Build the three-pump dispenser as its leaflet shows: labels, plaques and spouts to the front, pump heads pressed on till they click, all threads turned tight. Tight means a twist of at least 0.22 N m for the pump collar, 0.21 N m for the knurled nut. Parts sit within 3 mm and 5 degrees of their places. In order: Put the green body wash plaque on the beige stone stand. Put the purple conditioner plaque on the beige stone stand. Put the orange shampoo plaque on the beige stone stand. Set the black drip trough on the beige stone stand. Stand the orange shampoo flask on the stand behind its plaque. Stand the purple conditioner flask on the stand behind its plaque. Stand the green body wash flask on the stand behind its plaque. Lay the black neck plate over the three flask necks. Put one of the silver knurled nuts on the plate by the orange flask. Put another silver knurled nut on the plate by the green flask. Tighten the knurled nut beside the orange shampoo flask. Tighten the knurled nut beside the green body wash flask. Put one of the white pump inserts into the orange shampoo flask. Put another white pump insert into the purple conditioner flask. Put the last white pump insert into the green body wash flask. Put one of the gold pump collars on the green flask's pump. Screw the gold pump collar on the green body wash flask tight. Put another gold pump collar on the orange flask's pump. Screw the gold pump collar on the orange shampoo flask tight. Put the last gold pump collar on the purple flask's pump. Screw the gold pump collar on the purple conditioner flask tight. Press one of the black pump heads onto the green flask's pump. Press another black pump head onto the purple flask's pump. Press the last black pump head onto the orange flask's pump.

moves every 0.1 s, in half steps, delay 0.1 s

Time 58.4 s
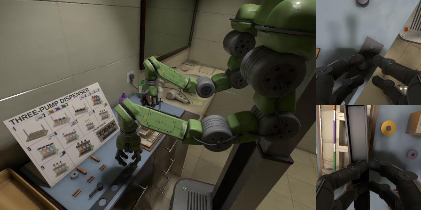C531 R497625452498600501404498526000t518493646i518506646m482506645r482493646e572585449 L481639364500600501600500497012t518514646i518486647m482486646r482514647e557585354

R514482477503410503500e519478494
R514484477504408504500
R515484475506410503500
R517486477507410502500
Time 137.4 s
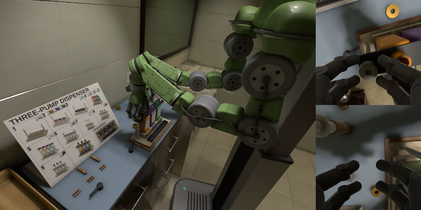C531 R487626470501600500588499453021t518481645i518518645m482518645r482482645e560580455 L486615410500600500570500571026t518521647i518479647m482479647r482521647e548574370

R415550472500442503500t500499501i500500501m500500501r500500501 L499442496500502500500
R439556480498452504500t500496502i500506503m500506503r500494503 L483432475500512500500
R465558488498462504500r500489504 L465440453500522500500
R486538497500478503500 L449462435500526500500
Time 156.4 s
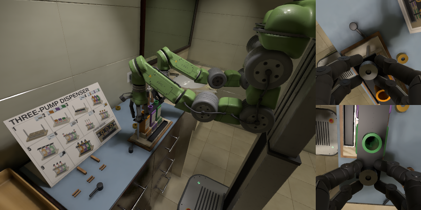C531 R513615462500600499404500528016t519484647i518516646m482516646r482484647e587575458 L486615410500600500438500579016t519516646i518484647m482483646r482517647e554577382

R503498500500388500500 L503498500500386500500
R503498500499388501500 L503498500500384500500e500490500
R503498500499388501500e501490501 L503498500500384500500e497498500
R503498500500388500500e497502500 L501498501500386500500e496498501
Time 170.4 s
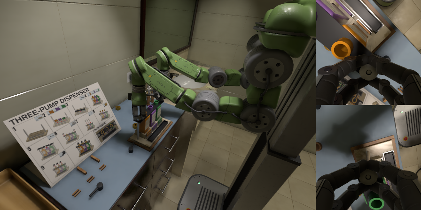C531 R514615462501600500566499425000t519493646i518505646m482506646r482495646e587573458 L486616410500600500514500401000t519505645i518493646m482495646r482507646e554575381

R504498502500608500500e497500503 L504496499500614500500e499496501
R503498500500610500500 L503496500500614500500
R503498500500610500500e496506501 L503498500500614500500e497504503
R504498502500610500500e499500501 L503498500499614501500e499500501
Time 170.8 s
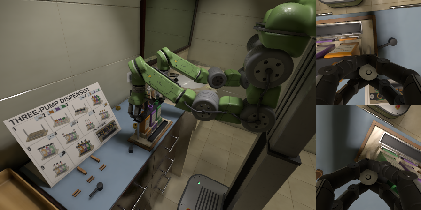C531 R514615462500600499490499401000t519493646i518505646m482506646r482495646e587575458 L486616410501600500434501425000t519505645i518493646m482495646r482507646e554575382

R504498502501610499500e499500501 L503498500499614501500e499498501
R503498500500610500500e497502500 L503496500500614500500e499498501
R503498500500610500500e500502500 L503496500500614500500e499500501
R503498500500610500500e500502500 L503498500500614500500e499502501
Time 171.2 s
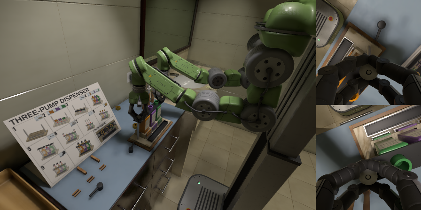C531 R514615462500600499420499440000t519493646i518505646m482506646r482495646e588575458 L486616410500600500400500500000t519505645i518493646m482495646r482507646e554575382

R503498500500610500500e499500501 L503498500500614500500e499502501
R503498500500610500500e500500500 L503496500500614500500e499500501
R503498500500610500500 L503496500501614501500
R503498500500608500500 L503498500501614501500
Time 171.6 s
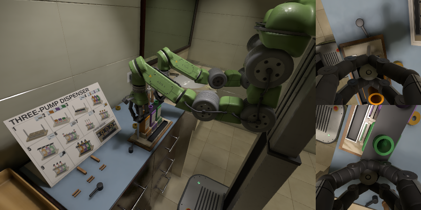C531 R514615462499600500402499517000t519493646i518505646m482506646r482495646e588575458 L486616410500600499434501575000t519505645i518493646m482495646r482507646e554575382

R503498500500610500500 L503496500500590500500
R503498500500610500500 L501496501500544500500
R503498500500584500500
R503498500500542500500 Lm500512494
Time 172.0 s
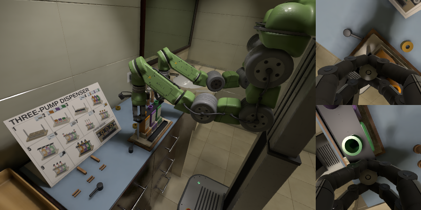C531 R514616462499600500444500583000t519493646i518505645m482506646r482495646e586580458 L486616410500600500480500598000t519505645i518493646m482495646r482507646e553578382

Rt499506497i500490496m500488495r500510496
Rt500505498i500492497m500490496r500508497
hold
R503498500t500502499i500497499m500496498r500503499 Lt500496498i500510495m500510495r500489495
Rt500499500i500502500m500501500r500499500 Lt500502500i500503498m500502498r500497498
Rt499494500i500507500m500506500r500493500 Lt500508501i500494500m500492500r500506500
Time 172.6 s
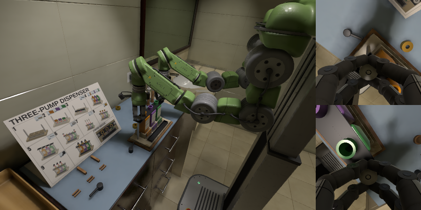C531 R514615462500600500453500588000t519493646i518505646m482507647r482494646e586580458 L486616410500600500480500598000t519505645i518493646m482495646r482507646e553578382

Rt499492500i500512500m500509499r500489500 Lt499510502i500491501m500489501r500509501
Ri500513500m500509499r500488500 Lt499510502i500491501m500490501r500509501
Rt500496500i500509501m500505500r500490500 Lt500505501m500492501
Ri500502500r500497500 L504500499t500501500i500498500m500497500
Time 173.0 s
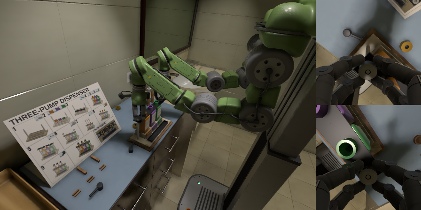C531 R514615462500600500453500588011t518486646i518513646m482513646r482487646e586580458 L486615410500600500480500598011t518514646i518487646m482487646r482512646e553578382

Ri500498500r500501500 Lm500499500
R503498500500474500500 L504500502500474500500m500501500r500502500
R503498500500430500500 L504500502499428501500
R503498500499400501500 L503498500499398501500
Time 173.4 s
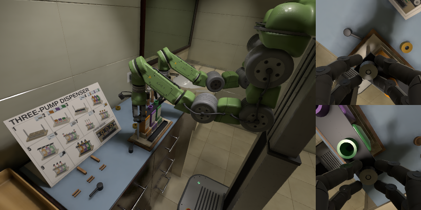C531 R513615462500600500446500584017t518484646i518517646m482516646r482483646e586580458 L486616410500600500472500596017t518516647i518483647m482483647r482516647e553578382

R504498502499392501500 L503498500500388500500r500501500
R504498502500390500500 L503498500500384500500r500499500
R503498500500390500500e500490500 L503498500500384500500e500484500
R501500499499390501500 L503498500500384500500e499496501
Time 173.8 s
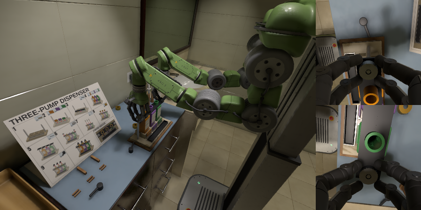C531 R514615462500600500402500522016t518484646i518516646m482516646r482483646e587577458 L486616410500600499411500546017t518516647i518483647m482484647r482517647e555573381

R503500500499390501500 L503498500500386500500
R503498500500388500500e501490501 L503498500500386500500e497498500
R503498500501390501500 L503498500500384500500e496506501
R501498499500390500500e500492500 L503498500500384500500e494506503
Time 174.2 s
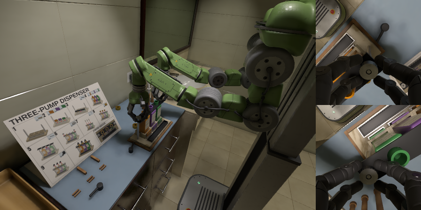C531 R514615462500600499412499452016t518484646i518516646m482516646r482483646e588574458 L486615410500600500404500473017t518516647i518483647m482484647r482516647e555572381

R503498500500390500500e496498501 L501500501500384500500e496500501
R501500501500390500500e497504500 L501500501500384500500e497498500
R501498501500390500500e496502501 L503498500500386500500e499498501
R503498500500388500500e496504501 L504498499500386500500e497500500
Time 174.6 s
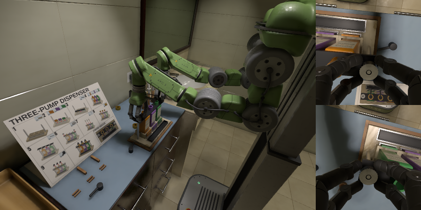C531 R514615462501600499486499401016t518484646i518516646m482516646r482483646e588574458 L486616410500600500469500405017t518516647i518483647m482484647r482516647e555572381

R504500499500388500500e496504501 L503500500500384500500e496502501
R503498500500390500500 L503500500500384500500e496504501
R501498501500390500500e500490500 L503498500500384500500e499500501
R503500500499390501500e497500500 L503498500500386500500e499498501
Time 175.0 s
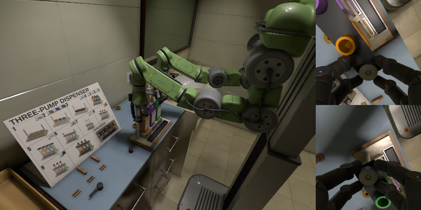C531 R514615462501600500564499423016t518484646i518516646m482516646r482483646e587573458 L486616410500600500552500415016t518516647i518484646m482484647r482516647e555572381

R503500500499390501500e499506501 L503500500500386500500e499502501
R503498500500390500500e499504501 L503498500500384500500e497504503
R503498500500388500500e497504500 L503496500500384500500e499500501
R504498499500388500500e497504500 L501498499500384500500e499498501
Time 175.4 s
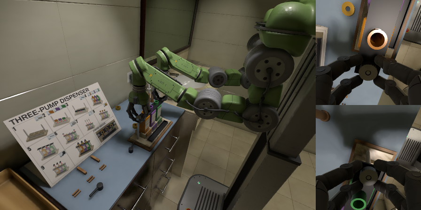C531 R514615462501600501600499495016t518484646i518516646m482516646r482483646e587573458 L486616410500600501599500484016t518516647i518484646m482484647r482516647e555573381

R503498500500390500500e500504500 L503498500500384500500e499500501
R503500500499390501500 L503498500500384500500e499502501
R503500500499388501500e504494502 L503498500500386500500e499500501
R503498500500388500500e501500501 L503498500500386500500e499496501
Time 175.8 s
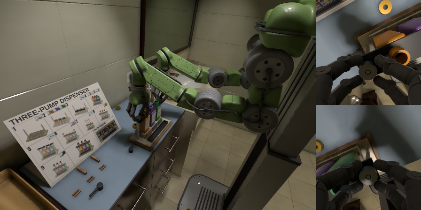C531 R514615462501600501571499571016t518484646i518516646m482516646r482484646e588573458 L486615410500600500576500565016t518516647i518484646m482484647r482516647e555572381

R503498500500390500500 L503500500500384500500
R503498500499390501500e500494500 L503498500499410501500e500492500
R503500500499390501500 L504498499499456501500
R503498500500414500500
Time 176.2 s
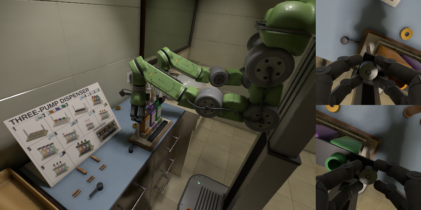C531 R514615462500600501495499600016t518484646i518516646m482516646r482484646e588572458 L486615410500600500507500600016t518516647i518484646m482484647r482515646e555571381

R503498500500458500500 L501500501500500500500
hold
Lr500502500
hold
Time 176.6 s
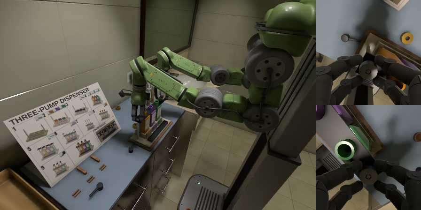C531 R514615462500600500457500590016t518484646i518516646m482516646r482484646e589570458 L486615410499600500502500600016t518516647i518484646m482484647r482515646e555571381

Rt500504500i500496500m500495500r500504500e501492501 Lt500495500i500504500m500505500r500496500e499502501
R501498501500504500500 L504500502500502500500
Rt500504500m500495500 L504500502499504499500t500495500i500505500m500505500
R503500500499504501500t500504500i500496500m500495500r500504500 L503500500499506499500t500495500i500505500m500505500r500496500
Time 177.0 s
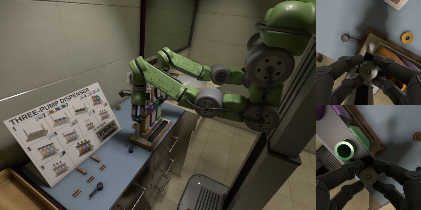C531 R514615462500600500458499591011t518487646i518514646m482513647r482486646e589569458 L486615410500600500503500600010t518513647i518486646m482487647r482513646e555571381

R503498500500506503500t500504500m500495500r500504500 L503498500500506500500t500495500i500505500m500505500r500496500
R503498500501506501500t500504500i500496500m500495500r500504500 L503498500t500495500i500499500m500505500r500496500
R503498500500504500500t500499500i500496500m500495500r500499500 L503498500500504500500t500501500m500501500r500496501
R503500500500504500500t500499500i500496501m500500499 L503498500500506500500t500501499r500495500
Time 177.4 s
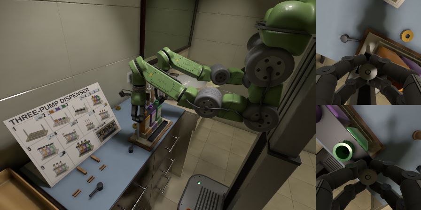C531 R513615462499600501462499592003t518491647i518510646m482508647r482489647e590570458 L486616410500600500507500600004t518508647i518488647m482491647r482509646e555571381

R503500500500528500500i500495500m500500499 L503500500500530500500t500495498i500508497m500506497r500496498
R504500499500570500500t500503499i500498499m500496498r500503499 L503500500500572500500t500490497i500514495m500512495r500493496
R503500500500600500500t500506497i500495496m500489496r500508497 L503498500501602501500t500492497r500493495
R503498500500608500500t500509496i500490494m500484494r500513495 L503496500501612501500t500493497i500510496m500511495r500491495
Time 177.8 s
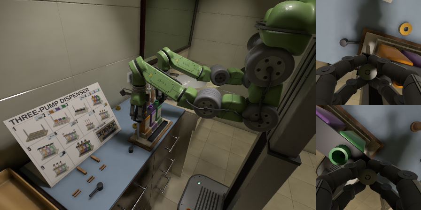C531 R513615462499600501486499599001t518489647i518506647m482509647r482488646e589571458 L486616410501600500533500594000t519505646i518492646m482494646r482506646e555572381

R503496500500608500500t500508497i500490495m500486494r500512495 L503496500500614500500t500494497i500510496m500512495r500489495
R501496499500610500500 L503496500500614500500i500511496m500510495e494506503
R501496499500610500500t500505498m500487494e497492500 L503496500500614500500m500510495
R503496500500610500500t500505498i500493497 L504496502500614500500i500511495r500490495e497498503
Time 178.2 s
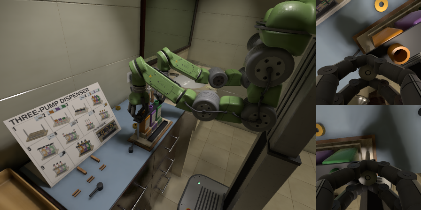C531 R514616462500600501563499578000t519495645i518502644m482505646r482493645e588575458 L486616410500600500593500538000t519502645i518494645m482498645r482505645e554575381

R501496499500610500500m500487494r500510496 L504496502500614500500t499495497e500492500
R500496500501610501500i500492497e494504500 L504496502500614500500t499495498
R501496501501608501500m500487494 L504496502500614500500e499498499
R501496501500608500500e497494500 L504496502500614500500
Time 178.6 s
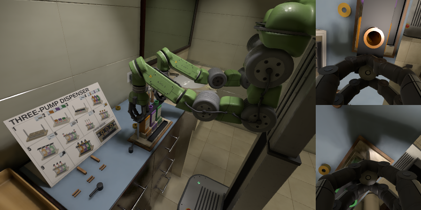C531 R514616462501600501600499507000t519496644i518503644m482504646r482495644e588575458 L486616410500600500589500455000t519501644i518494645m482498645r482504645e554576382

R501496501500610500500e496492501 L504496502500614500500e499498501
R501498501500610500500e496496501 L504496502500614500500e499496501
R501498501500610500500e494500503 L504498502500614500500e499496501
R501496501500610500500e496500501 L504496502500614500500e499498501
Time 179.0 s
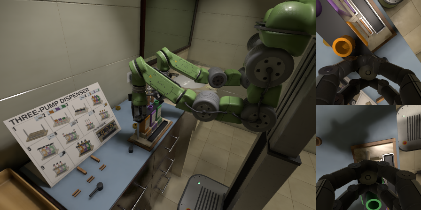C531 R514616462501600500573499432000t519496645i518502645m482503646r482496644e587574458 L486616410500600500525500403000t519501645i518494645m482498645r482504645e554575381

R503496503500610500500e496498501 L504496502500614500500e499498501
R503498503500608500500e497500503 L504496502500614500500e499498501
R503498503501608499500e497500503 L504496502500614500500e499498501
R503496503501610499500e499500501 L504496502500614500500e499498501
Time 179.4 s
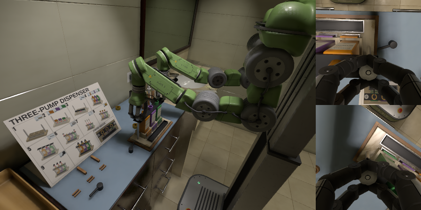C531 R514616462501600499500499400000t519496645i518502644m482503646r482495644e587574458 L486616410500600500443500418000t519501645i518495645m482499645r482505645e554575381

R503498503501610501500e499504501 L503496500500616500500e500496500
R503498503501610501500 L503496500501614501500e501494499
R503496503500610500500e500500500 L504496502501614501500
R504496502500610500500e501494501 L504496502500614500500e497502503
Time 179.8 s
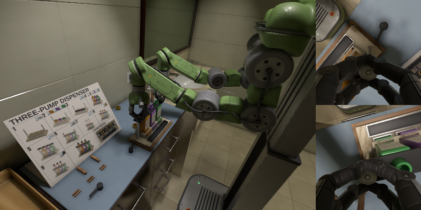C531 R513616462500600499434499425000t519496645i518502645m482503646r482495644e587576458 L486616410501600500402501479000t519501645i518495645m482499645r482505645e554574381

R504498502500610500500t499506498i500492496r500509496e501500501 L503496500499614501500e499496501
R504498502500610500500 L504496502501614501500
R504498502500610500500e500502500 L504496502501614501500
R504498502500610500500t499506497i500491496 L503496500500616500500
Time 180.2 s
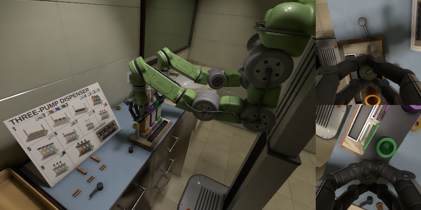C531 R513616462500600499400500497000t519496645i518502644m482503646r482495645e587576458 L486616410500600500420501560000t519501645i518495645m482499645r482505645e554575382

R506498500500610500500 L503496500500590500500
R504498502500608500500 L504496502500542500500
R503498500500584500500 Lt499496498i500509496m500507496r500491496
R504498499500542500500 Lt499497499i500508497m500506497r500492497
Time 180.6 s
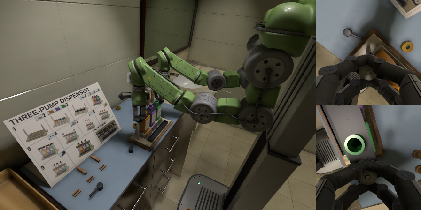C531 R513616462499600500430500571000t519496645i518502645m482503646r482495645e587579458 L486616410501600500479500598000t519501645i518494645m482499645r482505645e553578382

Lt499496498i500509496m500508496r500491496
Rt499505498i500493497m500490495r500508497 Li500511495r500490495
Rt499506497i500492496m500488494r500509496 Li500510496r500491496
Rt499504498i500494497m500490495r500507497 Lt499498499i500508497m500506497r500493497
Rt499498500i500502499m500499498r500500499 Lt499505500i500501498m500498499r500500499
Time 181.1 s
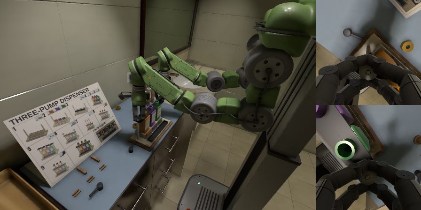C531 R513616462499600500453500588000t519496645i518502645m482503646r482495645e587580458 L486616410500600500480501598000t519501645i518494646m482498645r482505645e553578382

Rt499491501i500511501m500509500r500492501 Lt499512501i500493500m500489501r500508500
Rt499488502i500514502m500512501r500489502 Lt499514502i500490501m500486502r500511501
Rt500489501i500514502m500513501r500488502 Lt499513502i500490502m500486502r500512502
Rt500495500 L503500500t500508501i500493501r500507501
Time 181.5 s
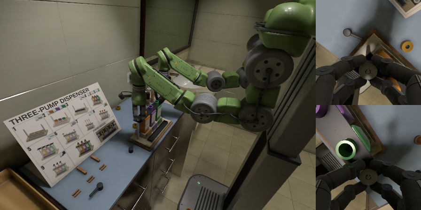C531 R514616462499600500453500588010t518486647i518512646m482512646r482488646e587580458 L486616410500600500480500598010t519513646i518487646m482488646r482512646e553578382

R501498501t500499500i500503500m500503500r500497500 Lt500502500i500498500m500497500r500506501
Ri500499500r500501500 Lt500499500m500501500
R501498501500474500500i500499500m500499500r500501500 L501500501500476500500t500498500m500501500
R503498503500430500500e506482500 L504500502500434500500m500501500e499498501
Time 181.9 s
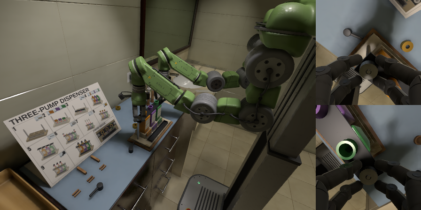C531 R513616462499600500451500587017t518484647i518517646m482517647r482483647e586580458 L486616410501600500478500597018t518517647i518483647m482483647r482515646e553578382

R504498502501400501500 L504500502499404501500r500503501
R503500500500390500500 L503498500499394501500r500500501
R504500499500388500500 L504498499500394500500r500498500
R503498500499388501500 L501498499500392500500
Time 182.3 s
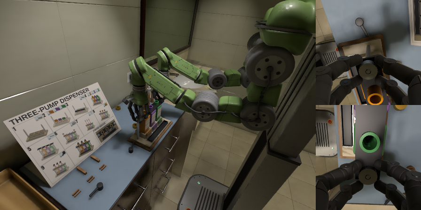C531 R513616462500600500405500531017t518484647i518516646m482516647r482484647e588576458 L486616410500600500420500560017t518516647i518483647m482484647r482518647e554576382

R503498500499388501500 L501498499500392500500
R501498501500388500500e499492501 L503498500500392500500e501488499
R503498500500388500500 L503498500500394500500
R503500500500388500500 L503498500500394500500e499500501
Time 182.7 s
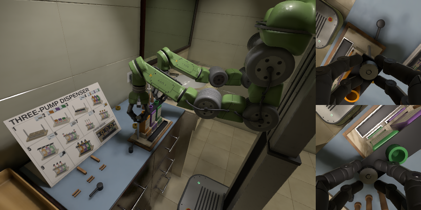C531 R513615463500600499413499450016t518484647i518516646m482516647r482484647e588573458 L486616410500600500401500483017t518516647i518483647m482484647r482517647e555572381

R503500500500388500500e500490500 L503498500500394500500e497504503
R503498500500386500500e496500501 L503502500500392500500e497502503
R501498501500388500500e496504501 L501502501499392499500e497502503
R501500501500388500500e496504501 L501498501499392499500e497502503
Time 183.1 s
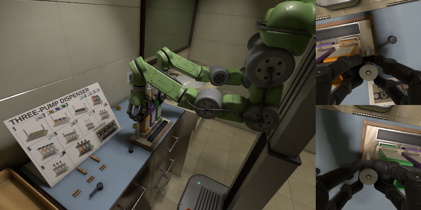C531 R514616462501600499480499402016t518484647i518516646m482516647r482484647e588571458 L486616410500600501444501417017t518516647i518483647m482484646r482517647e555572381

R501500499500388500500 L503498500500392500500e499502501
R503500497500388500500e499490499 L503498500500394500500e500500500
R504498499500386500500e497498500 L503500500500394500500e499500501
R503500500500388500500e497504500 L504502502500392500500e499504501
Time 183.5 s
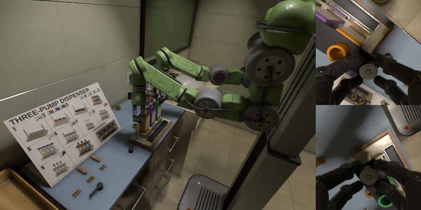C531 R514616462502600500560499420016t518484647i518516646m482516647r482484647e588570458 L486616410500600501520500402014t518516647i518486646m482484646r482517647e555572381

R501498501499388501500e497504500 L503498503499392501500i500498501e499500501
R503498500499388501500e499504501 L501498501500392500500i500499500e499498501
R503498500500388500500e500504500 L503498500500394500500e497500500
R503498500501388501500e497504500 L504498499500392500500e499500501
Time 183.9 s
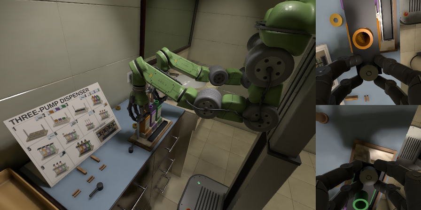C531 R513616462501600501600499491016t518484647i518516646m482516647r482484647e588571458 L486616410500600500585500447017t518516647i518484646m482484646r482517647e555572381

R503498500499412501500 L504498499500392500500e499500501
R503498500500458500500 L503498500500394500500e496500501
L503498500500416500500
R504502499500500500500 L501498499500460500500
